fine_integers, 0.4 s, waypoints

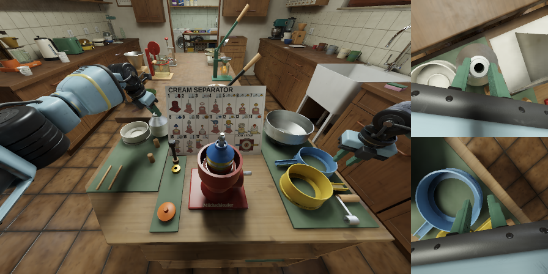R 523 -503 890, 15 -10 -98, -50 -86 1, 28. L 765 233 943, 33 -23 -92, -56 -83 0, 31. Base. Head 0 42. Camera 209 0 1287, 74 0 -67, 0 -100 0
52297,-50265,89036,29700,-8017,2661,2831,76541,23283,94261,28303,-8734,5890,3103,0,0,0,-13,7316

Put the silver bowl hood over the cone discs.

52252,-50271,89063,29702,-8017,2670,2831,72938,24329,102412,28781,-7637,5989,122,-9,-1,0,-13,7313
